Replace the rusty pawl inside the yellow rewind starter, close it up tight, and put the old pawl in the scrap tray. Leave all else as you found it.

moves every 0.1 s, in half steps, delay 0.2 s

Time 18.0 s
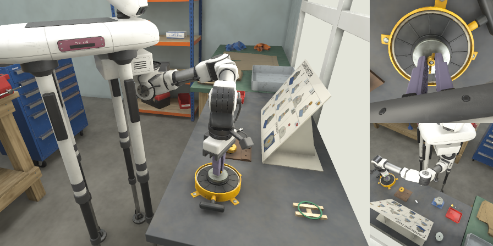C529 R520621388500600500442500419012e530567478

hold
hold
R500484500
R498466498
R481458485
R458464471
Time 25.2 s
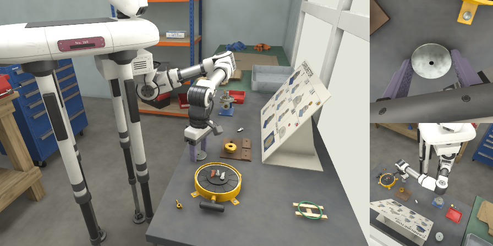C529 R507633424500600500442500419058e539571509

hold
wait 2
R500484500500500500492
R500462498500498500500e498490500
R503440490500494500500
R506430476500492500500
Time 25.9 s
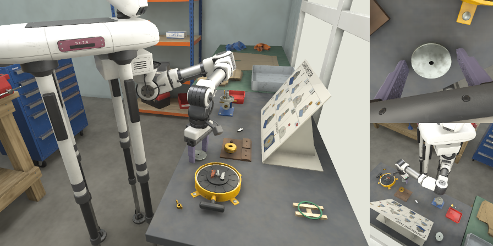C529 R507632424500600500442500419074e539570509

R512428447500488500492
R519436421500486500500
R523456402502486500492
R527474394500486500500
R523490400500484500497
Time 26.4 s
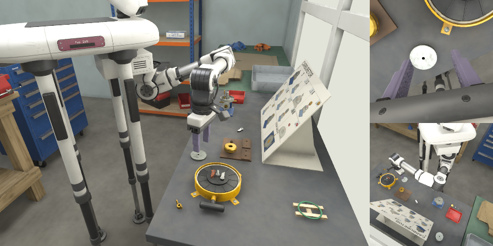C529 R510615414500600500449500414059e536563501

R520502414500484498500
R516516439500488498500
R510526463498490500500
R505522484498494500500
hold
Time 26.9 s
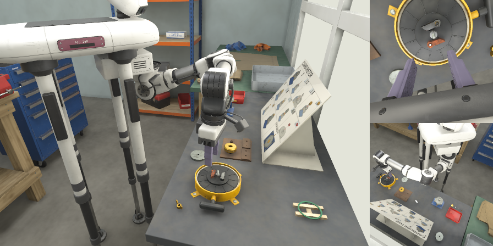C529 R515613391500600501460501408048e530563480

hold
hold
R502510500500500500496
R502522500
R500534500
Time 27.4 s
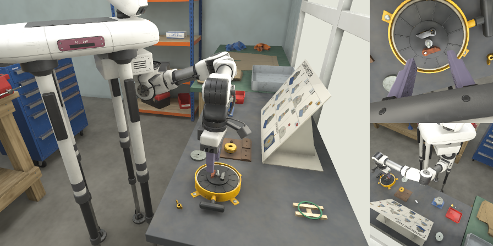C529 R516616389500600500463500407048e530565478

R500536500
R500532500
R500522500
R500512500
hold
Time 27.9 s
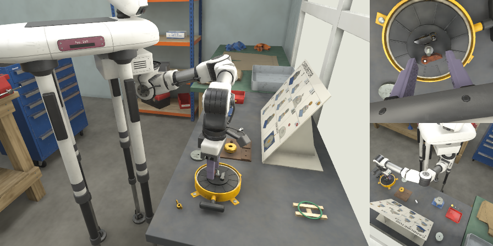C529 R516623389500600500463500407044e531568478

hold
R500500500500502500494
hold
hold
hold
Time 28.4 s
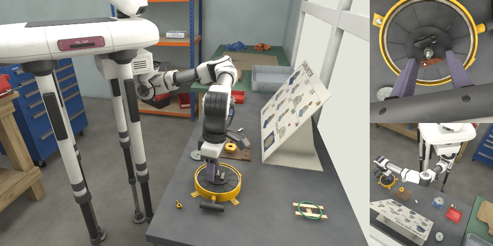C529 R516625389500600500462500408044e531569478

R500500500500500500494
hold
R500500500500500500494
hold
R500500500500500500494
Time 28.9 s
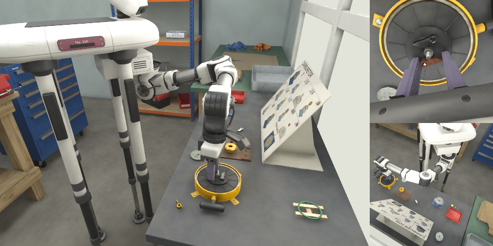C529 R516625389500600500462500408033e531569478

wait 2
R500484500
R500468502
R500446504
R503432510e493476509
R510422531
R520422559
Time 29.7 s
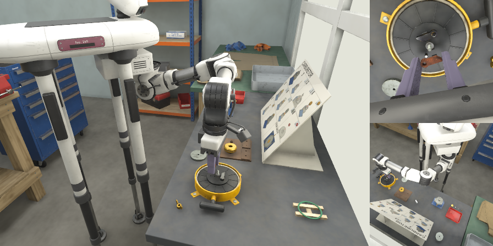C529 R516617390500600500462500408032e531566479

R528438584
R531460602
R533482610
R536492612
R536498614
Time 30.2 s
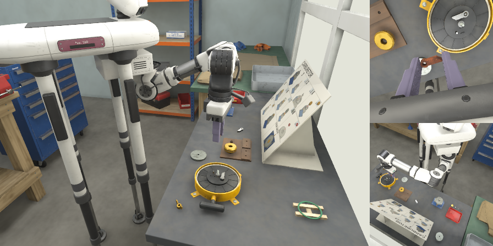C529 R522601409500600500462500408032e532558495

R536500614e506512612
R536502614e499518610
R536502612e493520609
R536502612e485520609
R536500612e479520606
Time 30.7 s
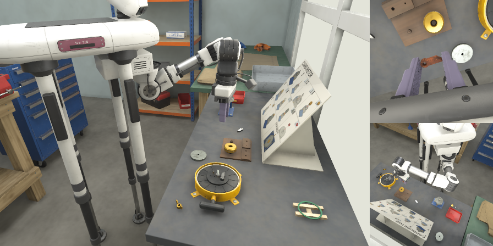C529 R531601438500600500462500408032e534560524

R536500612e473524602
R536500612e467524598
R536500612e462530597
R536500612500500498500e448512594
R536500612e436498591
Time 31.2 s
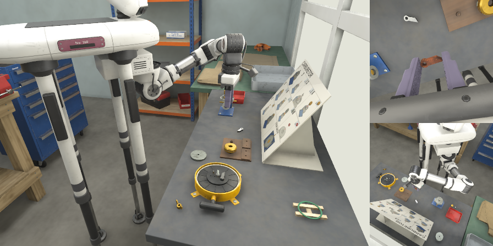C529 R540601467499600500462499408032e528566551

R536500612e435498581
R536500612e429490573
R536500612e432498565
R536500612e438504556
R536500612e435496548
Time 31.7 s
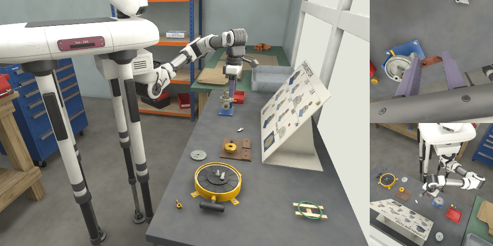C529 R548601496500600499462499408032e512567573

R536500612e437492542
R536500612e448506536
R536504612e458516531
R536510612e454498525
R533522608e459498521
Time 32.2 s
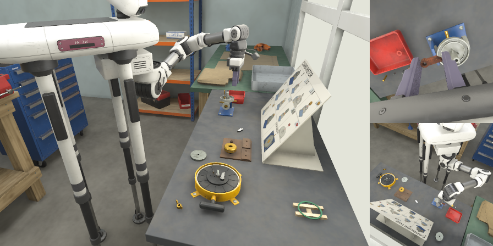C529 R557601526499600499462499408032e496567585

R533536602502500498500
R527556580
R520566559
R510562531
R505550514
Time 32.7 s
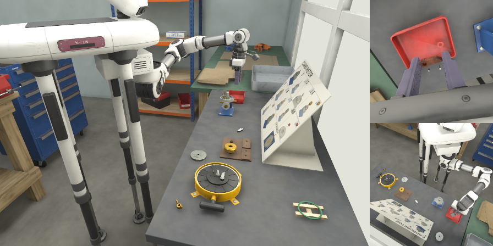C529 R564610550500600500462499408032e487571591

R500528502
R500512500
hold
hold
R508512503
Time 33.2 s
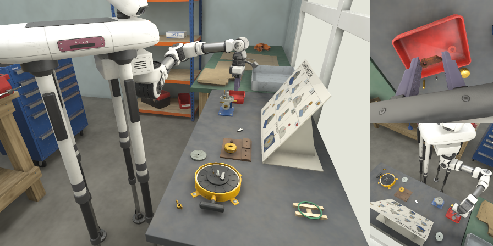C529 R565619553500600500462500408032e486577593

R515528507
R513546507
R506554504
R502548500
R500534500500498500510
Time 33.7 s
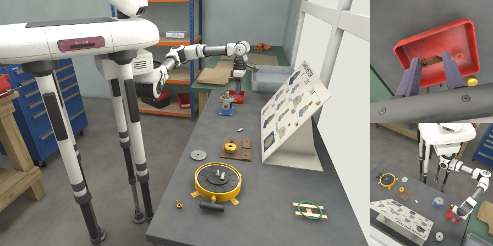C529 R567626555500600500462500408032e487579594

R500518500500498500508
hold
hold
hold
hold
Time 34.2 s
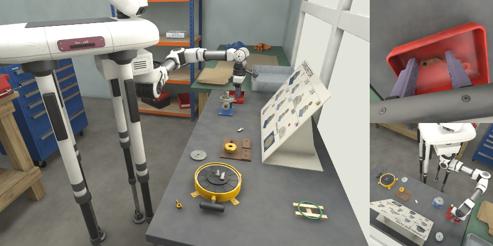C529 R568632555500600500463500407042e487583594

hold
hold
R500484500
R500464500500502500512
R500440498
R497426492500504500500
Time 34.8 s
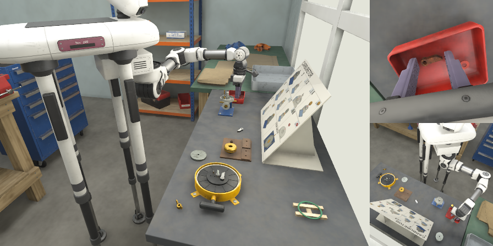C529 R568630555500600500463500407040e487583594

R494414476500508500500
R493410456500510500500
R487422431500512500500
R484438411500514500500
R481458399500516500500
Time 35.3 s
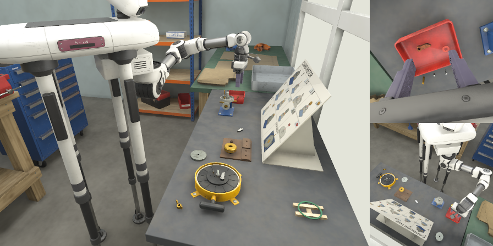C529 R567609548500600500457500410052e489573591

R481472393500516500500
R481486389500516500500
R480492387500518500500
R480498387500518502500e555492456
R480500387498518502500
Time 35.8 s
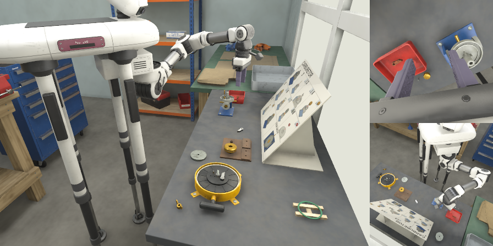C529 R562601522501600501445501417052e497565583

R480502387498518500500
R480502387500518500500
R481510389500518500500
R481522391498518500500
R481538399498516500500
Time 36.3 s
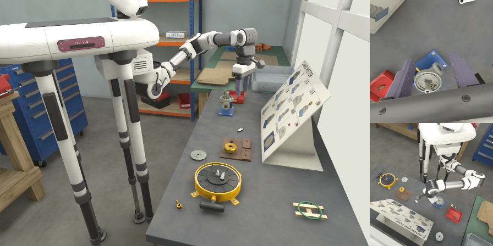C529 R557601492500600501432501427052e512561570

R484552411500514500500
R490564435500514500500
R493568458498512500500
R497562480498510500500
R497546492
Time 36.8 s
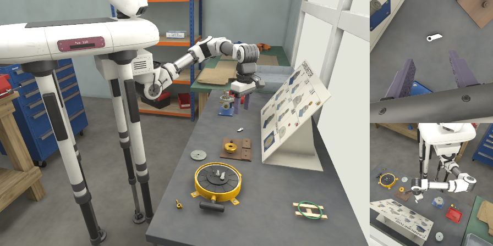C529 R554613470500600501422500437052e524563555

R500526498
hold
R500500500500502500500
hold
hold
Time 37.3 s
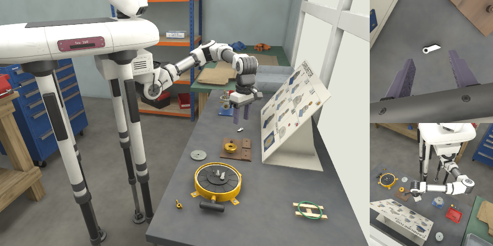C529 R553622468500600500420500440052e527567554

R500514500500498500494
R502528498
R502542498500498500500
R500544498
R500540500
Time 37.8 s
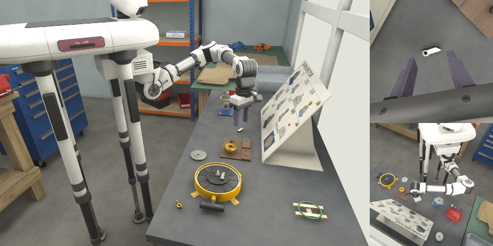C529 R554625468500600500420500440046e527569554

R500528500
R500516500
hold
R500500500
R500498500500500500494
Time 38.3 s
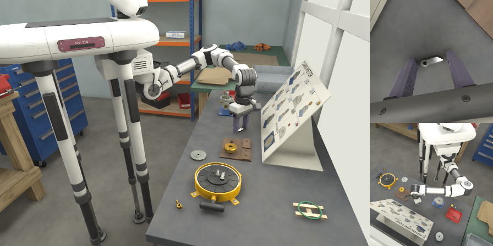C529 R554633468500600500421500439046e528572554

hold
R500500500
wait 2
R500500500500500500494
hold
R500500500500500500494
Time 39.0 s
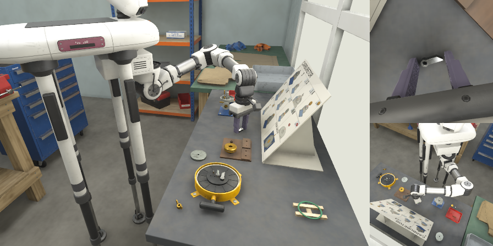C529 R554633468500600500421500439035e528572554

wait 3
R500500500500500500494
hold
hold
R500482500500498500500
R500464498
R495444490500494500500
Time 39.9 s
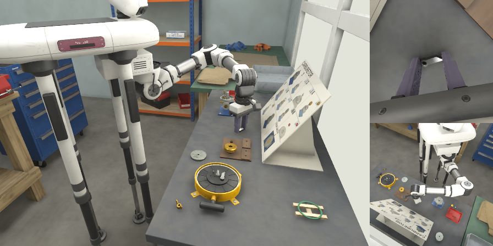C529 R554633468500600500421500439032e528572554

R489434479500490500500
R477430455500488500500
R467436432500486500500e520482443
R458452415500484500500e531498426
R454470405500482500500e530498416
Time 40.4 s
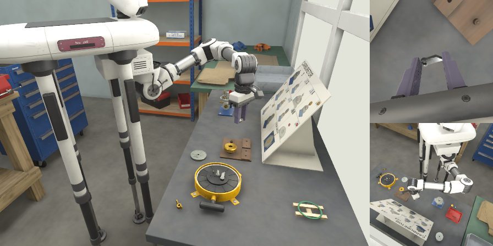C529 R550617461500600500425500433032e528565550

R449486401500482500500e522486408
R449494397500482500500e522496404
R449500397500482500500e523514400
R449502397498482502500
R449500399498480500500
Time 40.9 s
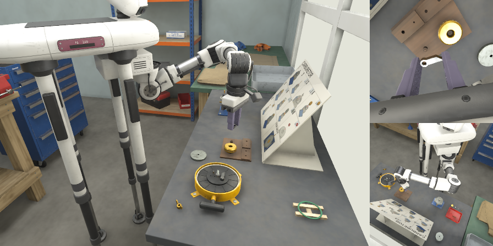C529 R538611436500600501437501422032e534563528

R449498399500480500500
R449500397500482500500
R451502397500484500500
R451500401498484500500
R454502407498486500500
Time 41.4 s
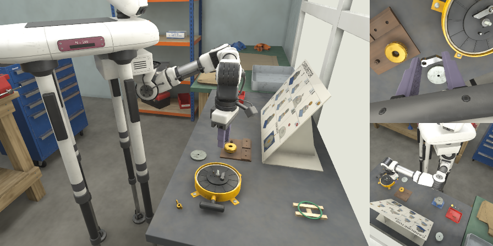C529 R526612410500600501451500413032e535562501

R463518422498486500500
R472532444500488500500
R486538471
R495534490
R500522500
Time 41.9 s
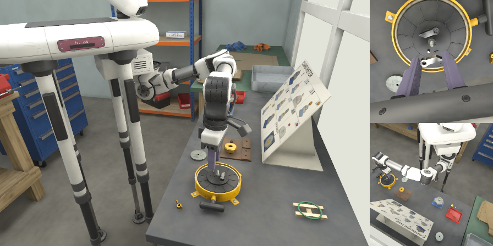C529 R516616390500600501462500408032e530563480

hold
hold
hold
R500502500
R500506500
R500510500
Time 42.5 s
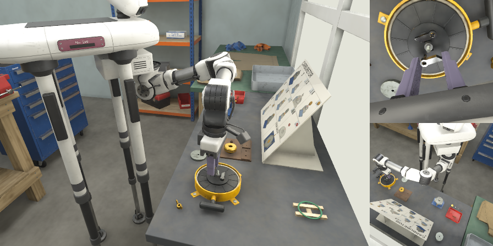C529 R516620389500600500462500408032e530565479

R500512500
R500512500
R500510500
R500510500
R500510500
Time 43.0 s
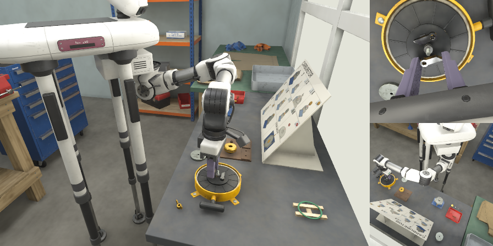C529 R516622389500600500462500408032e530566478

R500508500
R500504500
hold
hold
R500500500500500500512
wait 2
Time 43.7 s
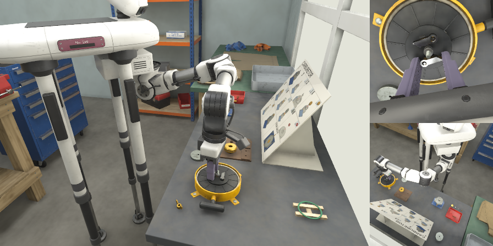C529 R516624389500600500462500408032e531567478

hold
hold
hold
R500482500
R500462502500500500534
R497442514
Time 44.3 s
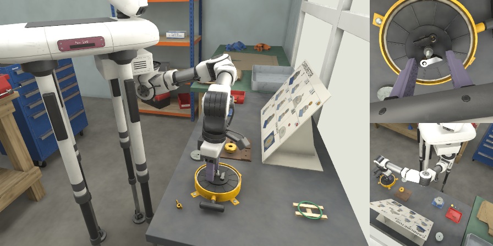C529 R516624389500600500462500408044e531567478

R492438535e506488528
R482454567e522504555
R477480598e530504582
R476502614e527498600
R474516614e521498601
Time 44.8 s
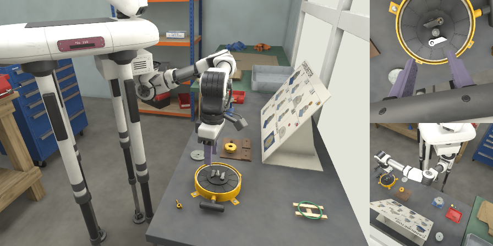C529 R514612396500600500462500408054e532564484

R476534596e518512585
R483548573e514518563
R489554543
R493546520
R496528506
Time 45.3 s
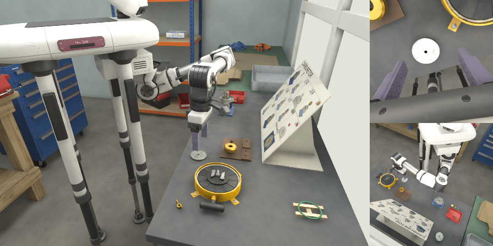C529 R508617421500600500462500408078e537566507

hold
hold
hold
R500512500500500500496
R500524502
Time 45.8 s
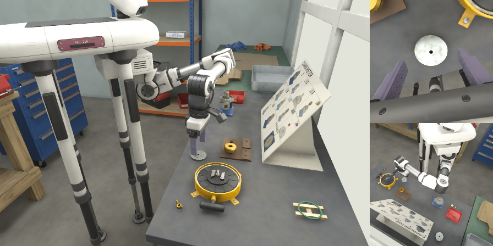C529 R507624424500600500462500408078e538568509

R500534502
R502536500
R502532500
R500522500
R500512500
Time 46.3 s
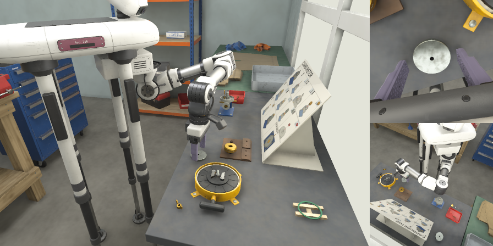C529 R507631424500600500462500408074e539570509

hold
hold
R500500500500500500492
hold
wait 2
R500500500500500500492
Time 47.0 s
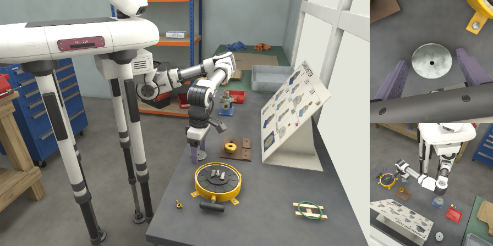C529 R507633424500600500462500408074e539572509

hold
R500500500500500500492
hold
hold
hold
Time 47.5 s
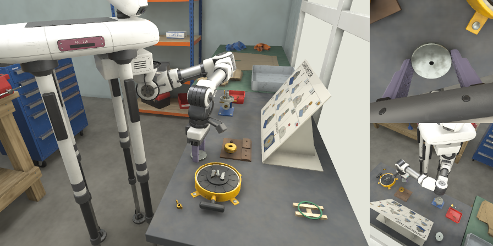C529 R507633424500600500462500408058e539572509

R500484500
R500466498
R503446492
R507436480
R513430457
R520436435e486480443
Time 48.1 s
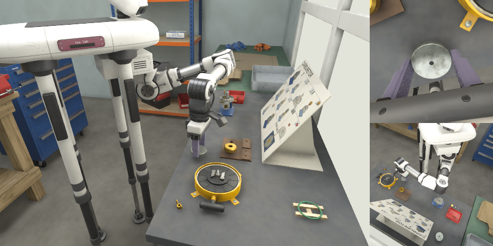C529 R508625423500600500462500408058e538569509

R528450416e485490427
R532466406e482498417
R533480402
R532492406
R529508420
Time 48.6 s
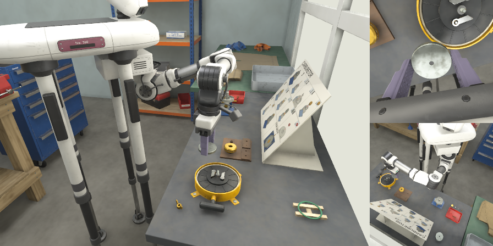C529 R514612404499600501462500408058e535565494

R524520436498500498500
R513528461
R507530483
R502520496
hold
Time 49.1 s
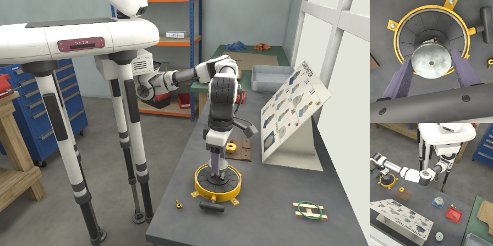C529 R520615388500600500462500408058e530567477

R500502500
hold
hold
R500504500
R500508500
R502510500
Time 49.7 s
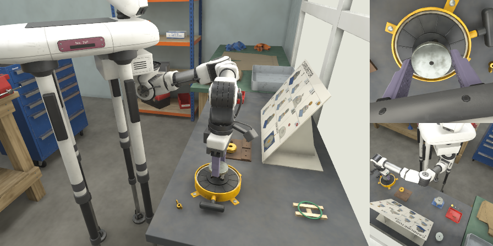C529 R520617388500600500462500408058e531569477

R502510500
R500510500
R500510500
R500510500
R500510500
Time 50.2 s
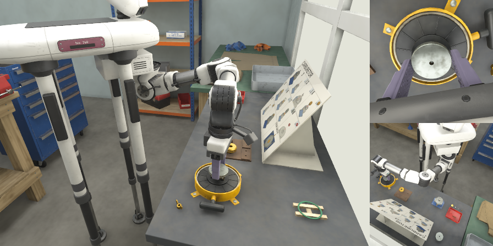C529 R520620388500600500462500408058e531570477

R500512500
R500512500
R500510500
R500508500
R500506500
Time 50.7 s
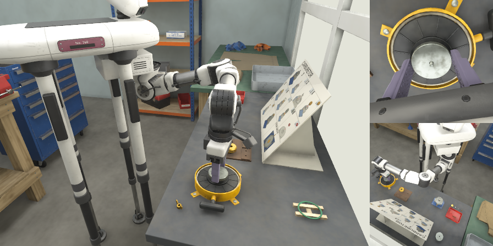C529 R520623388500600500462500408058e532571477

hold
hold
hold
R500500500500500500514
hold
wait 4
